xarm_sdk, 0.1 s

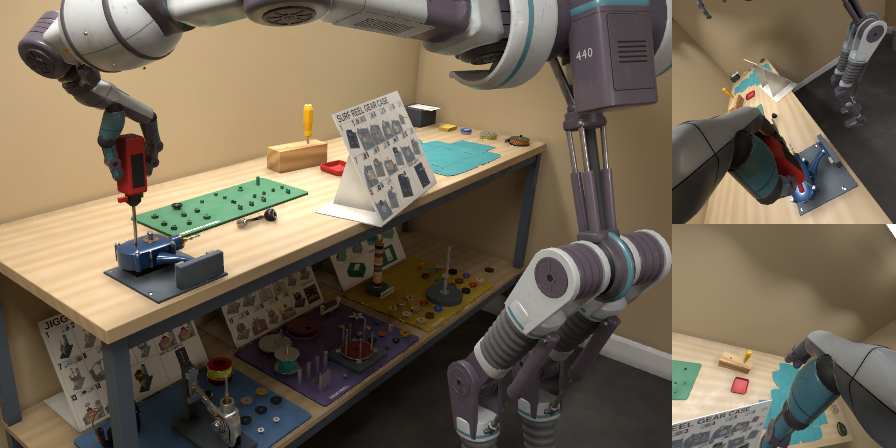R 597 68 567, 0 0 -100, 100 0 0, 119, tips 21 -14 152, 30 130 154, 6 130 155. L 255 827 237, -2 3 -100, -41 91 3, 36, tips 21 -29 153, 29 -85 154, 6 -85 154. Base. Camera -923 989 584, 83 -42 -37, -44 -90 3
right.set_servo_cartesian([597.0, 67.8, 566.8, 179.9, 0.0, 89.9])
right.set_gripper_position(850)
right.move_thumb(21.3, -13.6, 151.9)
right.move_index(29.9, 129.6, 153.6)
right.move_middle(5.8, 130.3, 154.5)
left.set_servo_cartesian([254.9, 827.1, 236.6, 178.1, -0.4, -155.7])
left.set_gripper_position(254)
left.move_thumb(21.3, -29.0, 152.9)
left.move_index(29.2, -84.9, 154.2)
left.move_middle(5.7, -85.1, 154.3)
base.move(0.0, 0.0, 0.0)

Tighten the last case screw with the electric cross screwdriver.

right.set_servo_cartesian([597.2, 67.6, 566.7, 179.9, 0.0, 89.9])
right.move_thumb(21.2, -13.5, 151.9)
left.set_servo_cartesian([254.9, 827.3, 229.6, 177.8, -0.6, -155.7])
left.set_gripper_position(147)
left.move_thumb(25.0, -63.0, 141.9)
left.move_index(29.6, -62.1, 147.1)
left.move_middle(6.0, -75.1, 150.9)
base.move(-0.1, 0.0, 0.0)
